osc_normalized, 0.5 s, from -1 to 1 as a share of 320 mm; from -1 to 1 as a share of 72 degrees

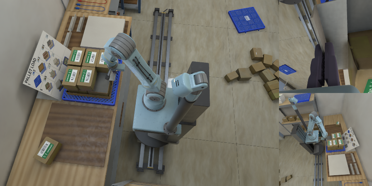R 352 -153 172, -5 -2 -100, 100 0 -5, 2. Base. Camera 109 499 1391, 4 -39 -92, -99 -12 0

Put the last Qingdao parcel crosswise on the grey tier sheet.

[0.043, 0.055, 0.294, -0.004, -0.024, -0.007, 1.00, 0.000, 0.000, 0.000]
